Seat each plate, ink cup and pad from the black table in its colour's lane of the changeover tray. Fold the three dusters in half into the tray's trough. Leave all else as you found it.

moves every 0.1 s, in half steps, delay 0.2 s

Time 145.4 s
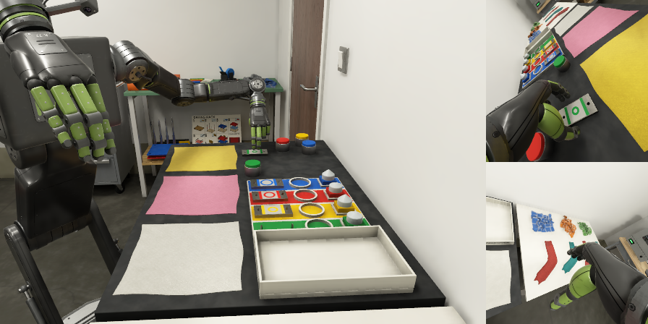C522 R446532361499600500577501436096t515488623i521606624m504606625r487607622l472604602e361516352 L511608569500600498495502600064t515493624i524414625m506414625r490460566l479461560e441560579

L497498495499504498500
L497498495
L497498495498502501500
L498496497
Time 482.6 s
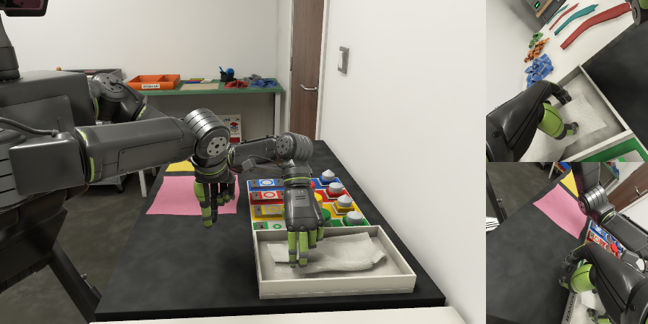C522 R481592404500599485502515599012t515534625i524561626m506561625r490540566l479539560e425535342 L527610401504600498497502600048t515485624i524422626m507422626r490460566l478461559e476586475

L496510501
L497498500
hold
Li500499500
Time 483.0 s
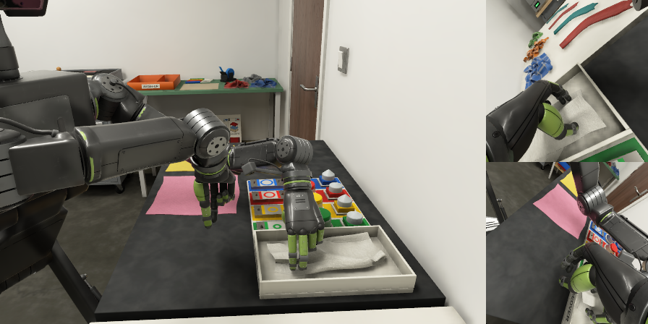C522 R481592404500599485502515599012t515534625i524561626m506561625r490540566l479539560e425535342 L527612401504600497497503600048t515485624i524422626m506422625r490460566l478461559e475586476

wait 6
L497500500i499500499
hold
hold
Lt500501500i500498500m500499500
L496500498t500514501i501487501m500485500
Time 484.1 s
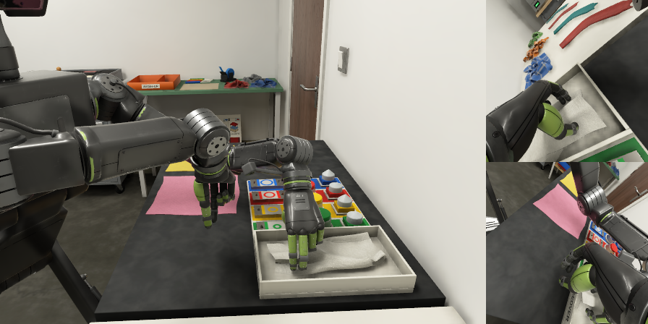C522 R481592404500599485502515599012t515534625i524561626m506561625r490540566l479539560e425535342 L527612401504600498497502600049t515485624i523422625m506422625r490460566l478461559e475586475

L497500492t500520500i501484501m500479499
L497500490t500521499i500486500m499479499
L498500487t501515498m499487499
L498500487t501509498i500499500m500501500
L496498488t500496501i500502501
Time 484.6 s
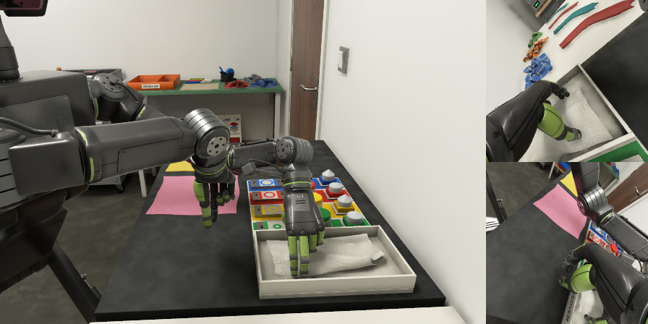C522 R481592404500599485502515599012t515534625i524561626m506561625r490540566l479539560e425535342 L527612399504600498497502600086t515504624i524406626m506401625r490460566l478461559e476586474

L497498492t500487502i500505501m500508501r500500498l501500498
Lt500493502i500501500m500501501r499500500l501500500
Lt500492501i500502499m500502500r500500499l500500499
Lt501490501i500503500m500503500r500500497l500500498
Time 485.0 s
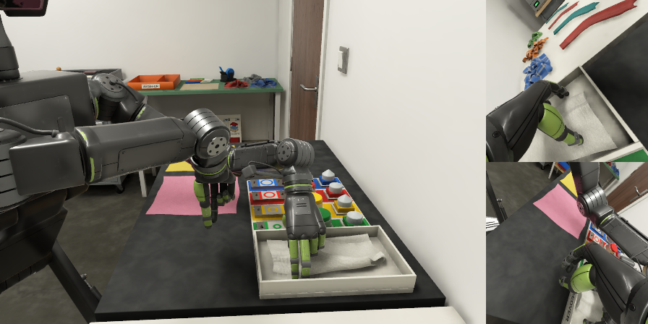C522 R481592404500599485502515599012t515534625i524561626m506561625r490540566l479539560e425535342 L527612397504600498497502600082t515503624i524408626m506405625r490460565l479461559e476586472

Lt501489501m500504500r500500497
Lt501500500i500497500m501500500r500500502l500500502
Lt501503499m500498500r500500502l500500502
Lt501505499r500500502
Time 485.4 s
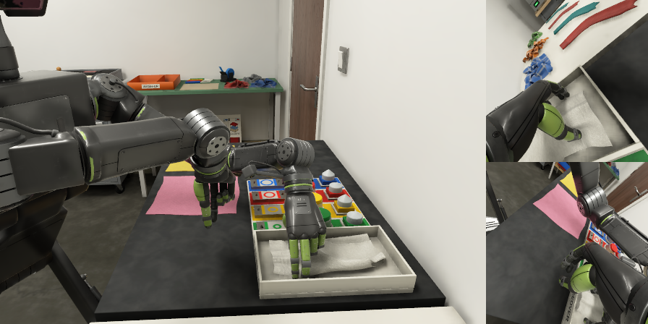C522 R481592404500599485502515599012t515534625i524561626m506561625r490540566l479539560e425535342 L527612397504600498497502600073t515497625i523411626m506408625r490460562l479461557e476586472

L497502500t501504499r500500501l500500501
Lt501503499i500499500
L497498500500500500500
L498492501
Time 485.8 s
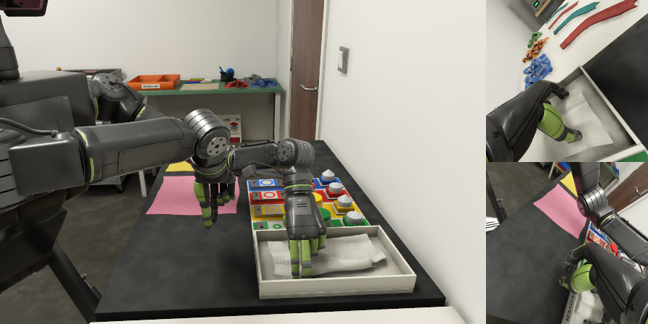C522 R481592404500599485502515599012t515534625i524561626m506561625r490540566l479539560e425535342 L527612397504600498497502600080t515501624i524406626m506406625r490460565l478461559e476586472

L497484502
L497474502t500499501
L494468502
L483472507494498499500
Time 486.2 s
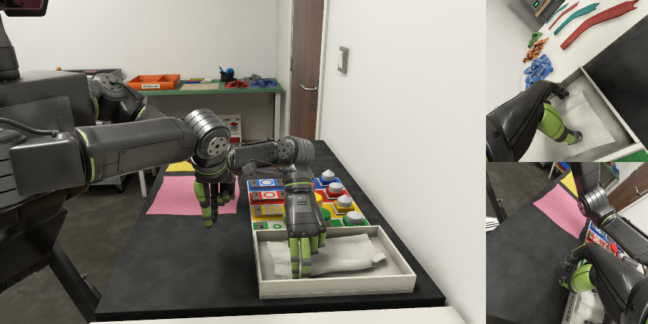C522 R481592404500599485502515599012t515534625i524561626m506561625r490540566l479539560e425535342 L527610397504600498497502600082t516502624i524406626m506405625r490460566l478461560e476585472

L472484515487498499500
L467494519486500500500
L467496519486500500500
L470498514488500501500
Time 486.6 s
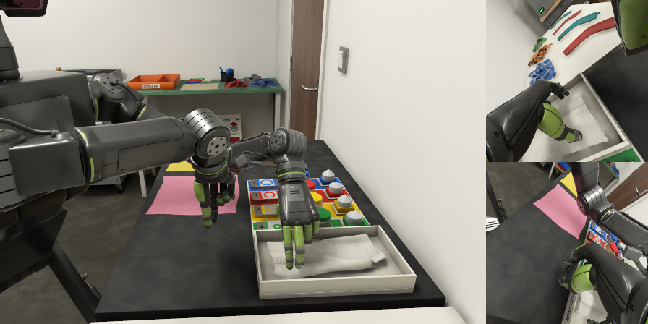C522 R481592404500599485502515599012t515534625i524561626m506561625r490540566l479539560e425535342 L522606400504600491496509600081t515501625i524406626m506405625r490460566l478461560e474588478

L478500511491500501500
L486498505
hold
hold
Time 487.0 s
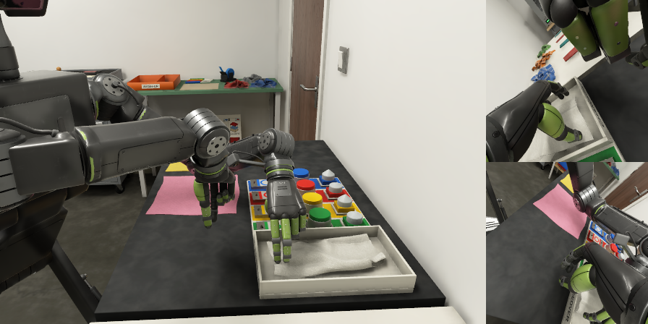C522 R481592404500599485502515599012t515534625i524561626m506561625r490540566l479539560e425535342 L517606402504599484496516599081t515501625i524406626m506405625r490460566l478461560e470592484

hold
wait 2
L497502500
L497506500
L497508500
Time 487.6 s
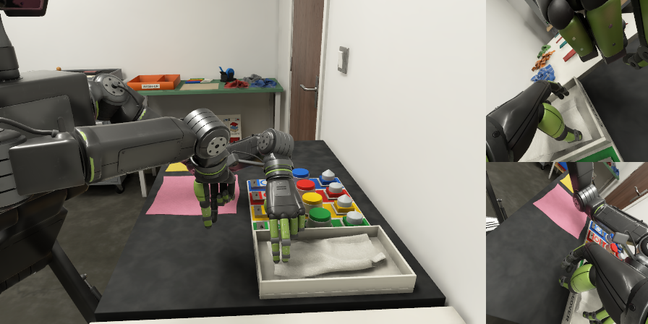C522 R481592404500599485502515599012t515534625i524561626m506561625r490540566l479539560e425535342 L517606402504599484496516599081t515501625i524406626m506405625r490460566l478461560e470592484

L497508500
L497508500
L497506500
L497506500
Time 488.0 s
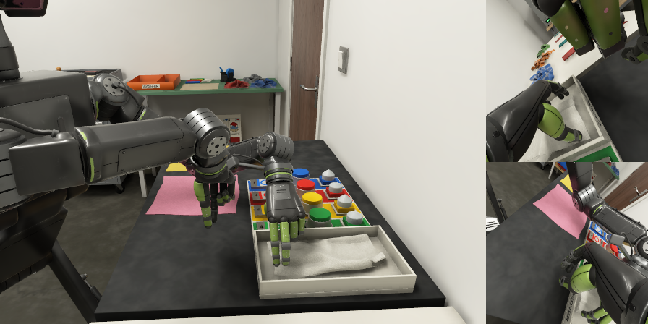C522 R481592404500599485502515599012t515534625i524561626m506561625r490540566l479539560e425535342 L517608402504599484496516599081t515501625i524406626m506405625r490460566l478461560e470592484

L497506500500500497500
L497506500
L497506500
L497498500t499499500
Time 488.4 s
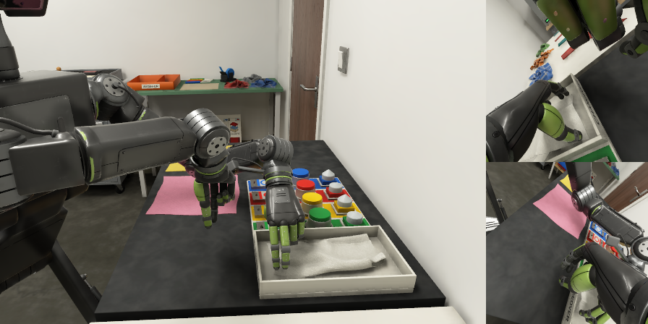C522 R481592404500599485502515599012t515534625i524561626m506561625r490540566l479539560e425535342 L518610402505599484496516599081t516501625i524406626m506405625r490460566l478461560e469593484

hold
hold
hold
hold
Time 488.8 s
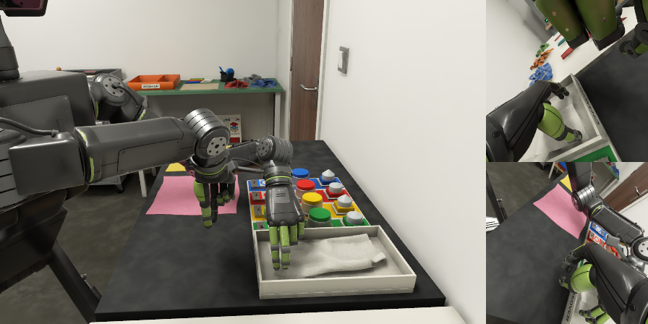C522 R481592404500599485502515599012t515534625i524561626m506561625r490540566l479539560e425535342 L518610402505599485496515599081t515501624i524406626m506405625r490460566l478461560e469593484

hold
L499498498
L505498497
L510498493
L513498491
L511500492
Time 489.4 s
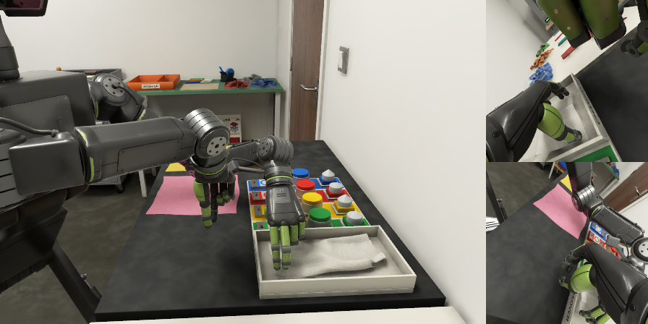C522 R481592404500599485502515599012t515534625i524561626m506561625r490540566l479539560e425535342 L519610402505599485496515599080t515501624i524406626m506405625r490460566l478461560e470592483

L511500492t500499500
L513498494
L513498494t500499500
L513498494
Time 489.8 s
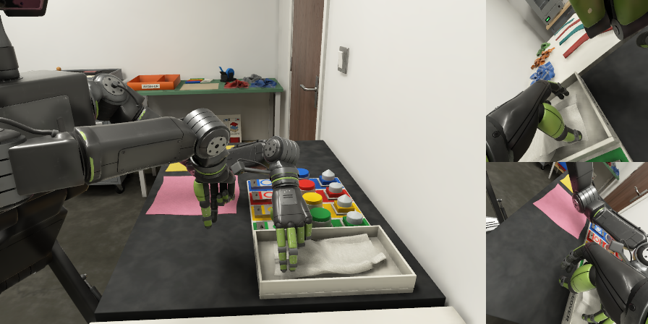C522 R481592404500599485502515599012t515534625i524561626m506561625r490540566l479539560e425535342 L522610400505599485496515599080t515501624i524406626m506405625r490460566l478461560e471591480

L511498492
L511498492
L511498492
L510498493
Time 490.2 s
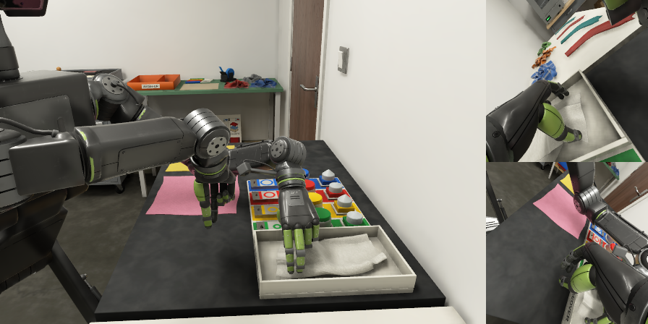C522 R481592404500599485502515599012t515534625i524561626m506561625r490540566l479539560e425535342 L525610399504599485496515599080t515501624i524406626m506405625r490460566l478461560e473590478

hold
hold
hold
L496498501
